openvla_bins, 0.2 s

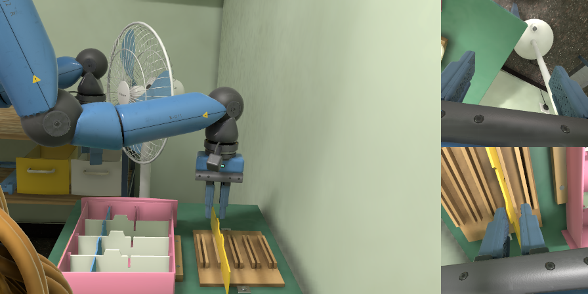R -11 134 927, -8 96 25, -100 -7 -7, 18. L -326 17 1116, -8 96 26, -46 -26 85, 94. Base. Camera 457, 8 -96 -26

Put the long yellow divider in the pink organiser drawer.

133 133 134 128 117 125 50 128 128 128 128 128 128 255 128 128 128
